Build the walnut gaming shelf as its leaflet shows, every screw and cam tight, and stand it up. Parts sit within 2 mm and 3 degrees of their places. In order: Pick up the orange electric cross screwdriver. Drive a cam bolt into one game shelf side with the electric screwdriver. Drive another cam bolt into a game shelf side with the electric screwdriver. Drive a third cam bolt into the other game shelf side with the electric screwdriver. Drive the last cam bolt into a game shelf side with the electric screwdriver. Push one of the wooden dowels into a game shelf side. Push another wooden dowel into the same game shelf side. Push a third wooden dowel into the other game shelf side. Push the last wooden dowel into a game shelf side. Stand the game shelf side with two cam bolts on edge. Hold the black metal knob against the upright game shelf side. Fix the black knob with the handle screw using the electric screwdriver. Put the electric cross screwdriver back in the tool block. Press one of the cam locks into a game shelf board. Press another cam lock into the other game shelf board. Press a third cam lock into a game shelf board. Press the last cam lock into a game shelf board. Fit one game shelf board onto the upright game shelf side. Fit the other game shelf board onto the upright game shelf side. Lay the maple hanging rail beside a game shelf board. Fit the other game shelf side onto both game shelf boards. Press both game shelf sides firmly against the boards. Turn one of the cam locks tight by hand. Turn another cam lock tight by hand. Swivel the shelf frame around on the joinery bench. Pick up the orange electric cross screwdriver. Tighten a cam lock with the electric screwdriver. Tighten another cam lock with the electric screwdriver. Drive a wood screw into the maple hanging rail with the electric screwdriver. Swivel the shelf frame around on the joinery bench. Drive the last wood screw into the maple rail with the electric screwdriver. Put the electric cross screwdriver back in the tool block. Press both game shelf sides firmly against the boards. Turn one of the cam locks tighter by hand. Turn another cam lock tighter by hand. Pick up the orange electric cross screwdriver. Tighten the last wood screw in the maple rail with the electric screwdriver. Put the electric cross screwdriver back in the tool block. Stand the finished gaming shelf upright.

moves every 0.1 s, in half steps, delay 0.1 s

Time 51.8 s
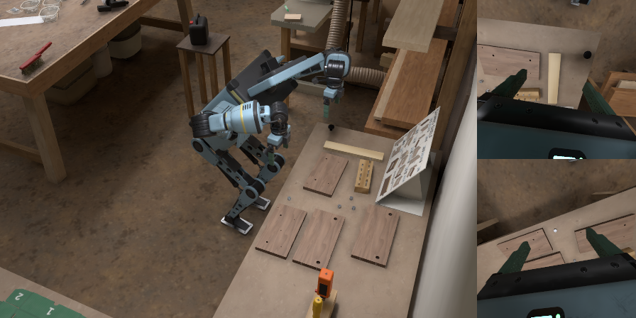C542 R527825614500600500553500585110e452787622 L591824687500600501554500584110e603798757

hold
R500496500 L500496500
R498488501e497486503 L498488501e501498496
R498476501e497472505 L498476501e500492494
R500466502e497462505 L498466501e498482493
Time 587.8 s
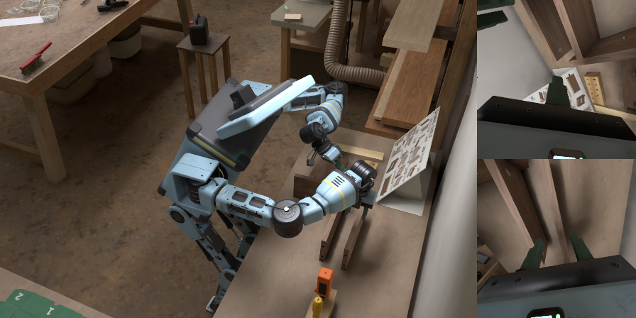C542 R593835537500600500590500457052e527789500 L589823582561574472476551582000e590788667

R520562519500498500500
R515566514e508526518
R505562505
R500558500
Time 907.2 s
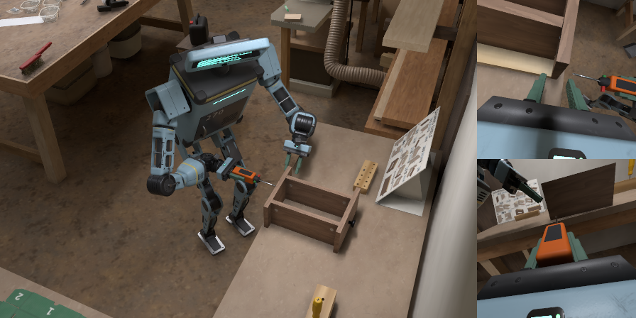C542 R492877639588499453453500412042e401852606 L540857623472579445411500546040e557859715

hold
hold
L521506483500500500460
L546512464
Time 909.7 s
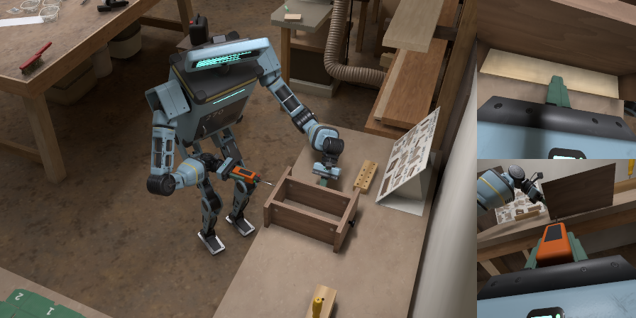C542 R491877639588499453453500412042e401852606 L570871600474581448411501546000e563847699

L500526500
L500528500
L500530500
hold
hold
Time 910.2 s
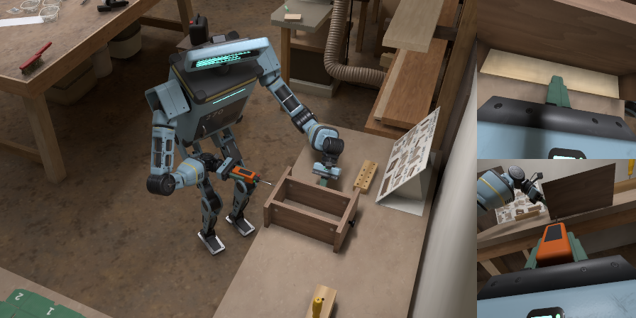C542 R491877639588499453453500412042e401852606 L570871600473581447411501546000e562847699

hold
L500532500
L500534500
L500536500
L500540500
L500542500
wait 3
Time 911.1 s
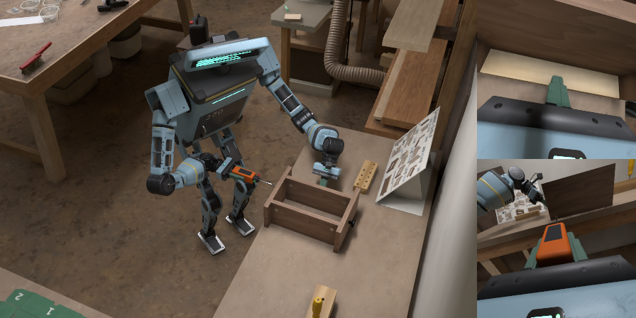C542 R491877640588499453453500412042e401852606 L570872600473580446411501546000e562848699

hold
hold
L500542498
L500544498
L500548498
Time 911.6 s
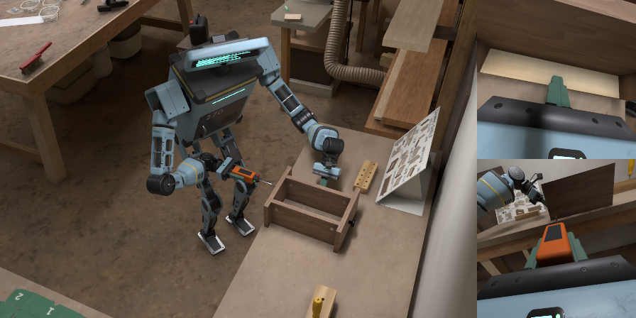C542 R491877640588499453453500412042e401852606 L570872600473580447411501546000e562848699

L499550498
hold
L499550498
hold
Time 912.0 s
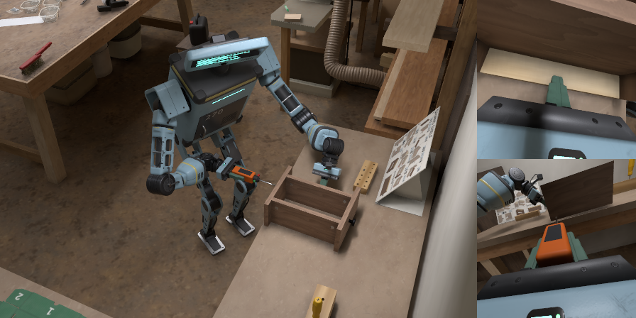C542 R491877640588499453453500412042e401852606 L570872600473580446411501546000e562848699

hold
hold
hold
hold
